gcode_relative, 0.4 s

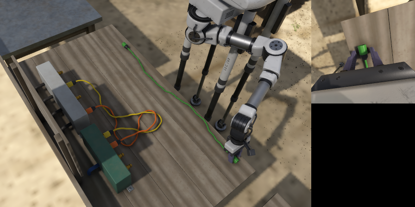R 439 530 25, 1 25 -97, 100 -1 1, 40. Base. Camera 1081 673 1133, -39 -43 -82, -79 60 6

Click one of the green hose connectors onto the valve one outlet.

G91 G1 X-0.2 Y2.2 Z-7.8 A0.0 B0.0 C0.0 S0.0
